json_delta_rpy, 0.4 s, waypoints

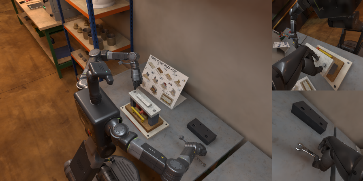R 465 -428 874, 0 0 -100, 100 3 0, 13, tips 17 27 106, 18 66 108, 6 44 74, -10 40 66, -21 39 60. L 363 162 1099, 0 0 -100, 41 91 0, 13, tips 15 -27 125, 15 -67 126, 6 -44 74, -10 -40 66, -21 -39 59. Base. Camera -285 -828 2185, 40 60 -69, 83 -56 0

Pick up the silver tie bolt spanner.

{"right": {"position": {"x": -0.1, "y": 2.7, "z": -32.4}, "rotation": {"roll": 0.1, "pitch": 0.1, "yaw": 0.7}, "thumb": {"thumb_x": -0.4, "thumb_y": -0.3, "thumb_z": -0.4}, "index": {"index_x": -1.1, "index_y": 0.9, "index_z": -0.1}, "middle": {"middle_x": 0.0, "middle_y": 0.3, "middle_z": -0.2}, "ring": {"ring_x": -0.1, "ring_y": -0.2, "ring_z": 0.5}, "little": {"little_x": 0.2, "little_y": 0.0, "little_z": 0.1}}, "left": {"position": {"x": 0.1, "y": 0.1, "z": -0.1}, "rotation": {"roll": -0.1, "pitch": 0.0, "yaw": 0.0}, "thumb": {"thumb_x": 0.2, "thumb_y": 0.6, "thumb_z": 0.2}, "index": {"index_x": -0.7, "index_y": 0.2, "index_z": -0.3}, "middle": {"middle_x": -0.1, "middle_y": 0.0, "middle_z": 0.1}, "ring": {"ring_x": 0.0, "ring_y": 0.0, "ring_z": 0.7}, "little": {"little_x": -0.1, "little_y": 0.2, "little_z": 0.6}}}
